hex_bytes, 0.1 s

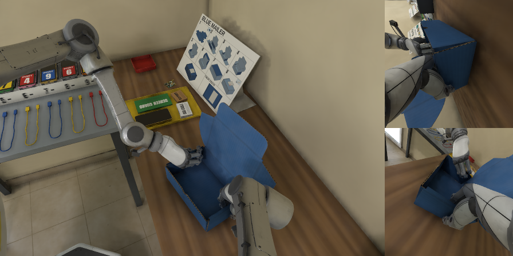R 110 758 350, 0 100 0, -48 0 88, 14, tips 16 35 134, 25 65 135, 7 65 135, -12 66 131. L 5 732 549, 64 52 56, -60 -10 79, 4, tips 17 -42 133, 26 -62 136, 7 -61 135, -11 -49 128. Base. Camera 795, 0 74 68, 100 1 0

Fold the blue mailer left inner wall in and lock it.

800800800800800800DFD800800800800800800800800800800800800800800800800800800FF6800800800800800800800800800800800800800800800
